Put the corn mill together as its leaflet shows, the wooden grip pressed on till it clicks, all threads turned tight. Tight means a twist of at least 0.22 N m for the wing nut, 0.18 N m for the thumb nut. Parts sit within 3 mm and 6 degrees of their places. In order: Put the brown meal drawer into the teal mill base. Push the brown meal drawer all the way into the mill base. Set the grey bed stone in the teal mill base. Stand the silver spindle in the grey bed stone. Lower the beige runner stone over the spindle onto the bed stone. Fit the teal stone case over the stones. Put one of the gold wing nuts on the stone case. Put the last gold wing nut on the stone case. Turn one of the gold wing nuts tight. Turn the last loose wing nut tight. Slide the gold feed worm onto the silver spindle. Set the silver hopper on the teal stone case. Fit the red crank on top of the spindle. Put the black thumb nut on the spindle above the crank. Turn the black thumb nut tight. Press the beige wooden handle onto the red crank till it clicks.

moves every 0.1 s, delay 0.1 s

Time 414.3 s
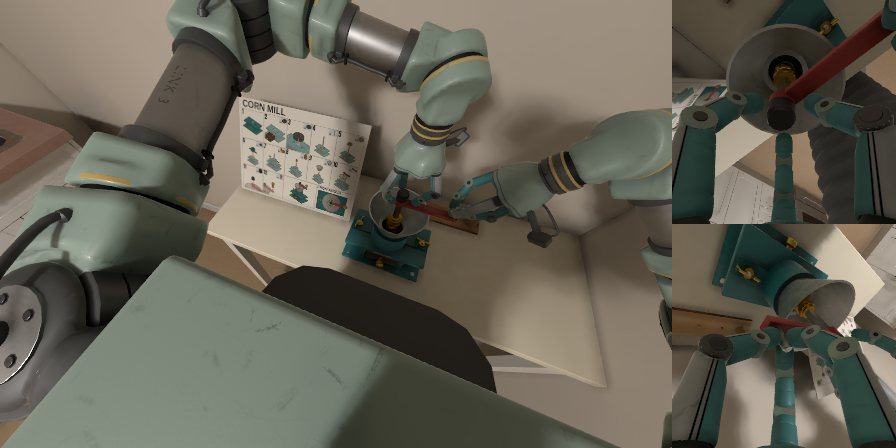C558 R566597315451585520421447532006t500488645i509506646m492506646e629582254 L539596326499600500587500450042t500529647i525485647m475485647e472523339

L498499499501425500500
L499499499500425499500
L499499499500425500500
L499498499500424500500
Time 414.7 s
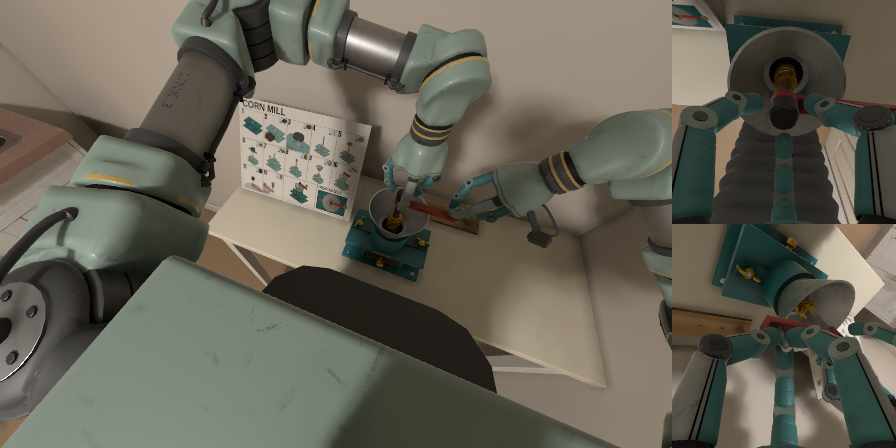C558 R566597315451585520421447532006t500488645i509506646m492506646e629582254 L539596326500600500595500532042t500529647i525485647m475485647e471526340

L498498499501424500500
L498499499501424500500
L498499499501424500500
L498499499500424500500
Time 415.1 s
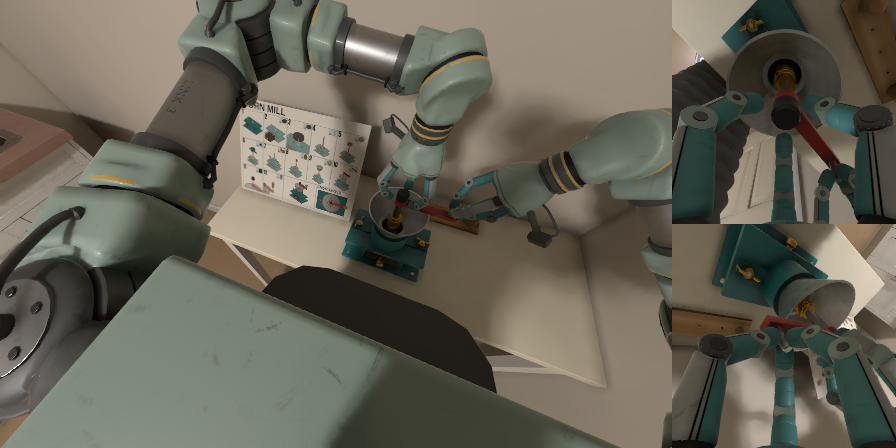C558 R566597315451585520421447532006t500488645i509506646m492506646e629582254 L539596326500600500539500592042t500529647i525485647m475485647e471530341

L499499499500424500500
L499499499500425500500
L499499499500425500500
L499499499501425500500
